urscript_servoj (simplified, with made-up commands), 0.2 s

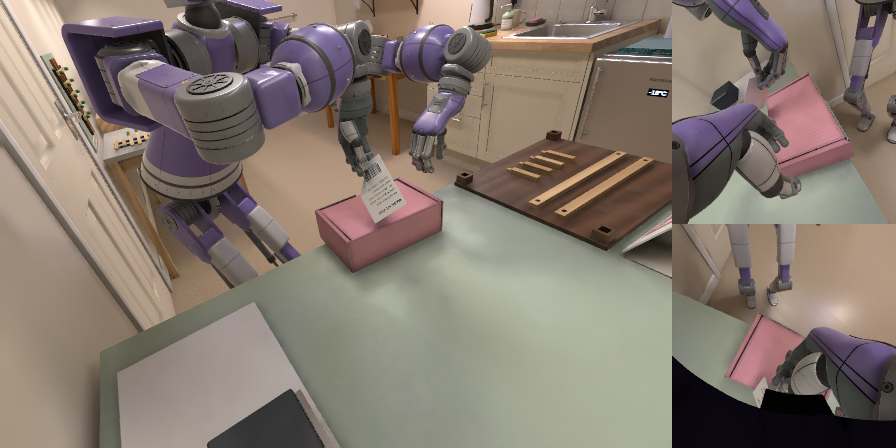R joints 107 25 -81 110 80 -101 -53, 447 -68 969, 48 -48 -74, -53 52 -67, 0, tips 14 50 122, 23 49 124, 6 55 125, -13 50 122. L joints 98 23 -66 64 101 -91 -79, 547 72 930, 3 6 -100, 45 89 6, 47, tips 15 -16 124, 21 -77 125, 4 -78 125, -12 -79 121. Torso joints 427. Base. Camera 696 -632 1261, -42 71 -56, 90 42 -14
right: servoj([1.8732, 0.4412, -1.4124, 1.9129, 1.3933, -1.7621, -0.9184])
right: rq_move(255)
right: set_thumb([0.014, 0.050, 0.122])
right: set_index([0.023, 0.049, 0.124])
right: set_middle([0.006, 0.055, 0.125])
right: set_ring([-0.013, 0.050, 0.122])
left: servoj([1.7147, 0.4094, -1.1571, 1.1095, 1.7588, -1.5828, -1.3818])
left: rq_move(131)
left: set_thumb([0.015, -0.016, 0.124])
left: set_index([0.021, -0.077, 0.125])
left: set_middle([0.004, -0.078, 0.125])
left: set_ring([-0.012, -0.079, 0.121])
set_torso([0.427])
set_base([0.000, 0.000, 0.0000])

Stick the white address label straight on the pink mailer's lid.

right: servoj([1.8708, 0.3211, -1.4506, 1.8917, 1.3381, -1.7609, -0.9445])
right: rq_move(253)
right: set_thumb([0.025, 0.070, 0.111])
right: set_index([0.019, 0.035, 0.117])
right: set_middle([0.005, 0.041, 0.116])
right: set_ring([-0.013, 0.051, 0.122])
left: servoj([1.7207, 0.3956, -1.1609, 1.0849, 1.7549, -1.5917, -1.3979])
left: rq_move(132)
left: set_index([0.021, -0.078, 0.125])
left: set_ring([-0.012, -0.078, 0.121])
